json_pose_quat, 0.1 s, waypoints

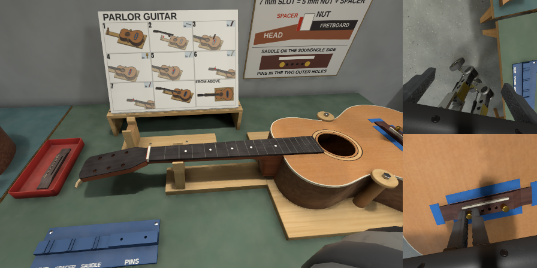R 149 -672 959, 2 5 -100, 90 -43 -1, 8. L 269 328 1033, 0 -1 -100, 65 -76 1, 110. Base. Head -30 41. Camera 113 -42 1281, 65 -38 -66, -50 -87 0
{"right": {"position": [0.149, -0.672, 0.959], "rotation": [0.018, -0.846, -0.533, -0.020], "gripper": 0.008}, "left": {"position": [0.269, 0.328, 1.033], "rotation": [0.003, 0.939, 0.345, -0.001], "gripper": 0.110}, "base": [0.000, 0.000, 0.000], "head": [-0.524, 0.716]}

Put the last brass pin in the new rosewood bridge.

{"right": {"position": [0.149, -0.672, 0.957], "rotation": [0.019, -0.846, -0.533, -0.020], "gripper": 0.024}, "left": {"rotation": [0.002, 0.940, 0.340, -0.002]}, "head": [-0.531, 0.710]}
